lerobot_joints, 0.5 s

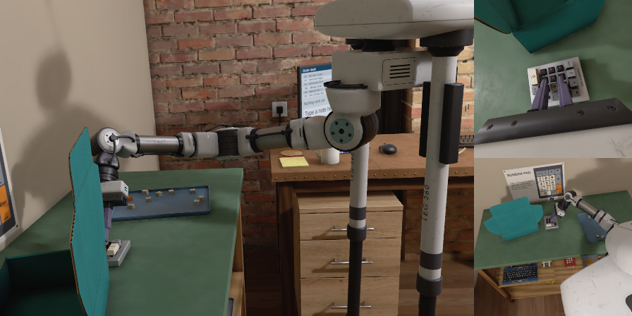R joints 55 77 -75 81 -78 77 -47, 853 -30 47, 19 58 -79, 94 -34 -2, 18. Torso joints 601. Base. Camera 832 965 475, -29 -92 -27, -95 31 -5
{"j1.pos": 54.6, "j2.pos": 76.6, "j3.pos": -75.0, "j4.pos": 81.4, "j5.pos": -78.1, "j6.pos": 77.0, "j7.pos": -46.7, "grip.pos": 16, "t1.pos": 601.1, "forward.pos": 0.0, "left.pos": 0.0, "turn_left.pos": 0.0}

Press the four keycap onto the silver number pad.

{"j1.pos": 55.2, "j2.pos": 78.5, "j3.pos": -73.5, "j4.pos": 81.5, "j5.pos": -76.5, "j6.pos": 78.9, "j7.pos": -46.1, "grip.pos": 16, "t1.pos": 601.4, "forward.pos": -0.3, "left.pos": -0.2, "turn_left.pos": 0.0}
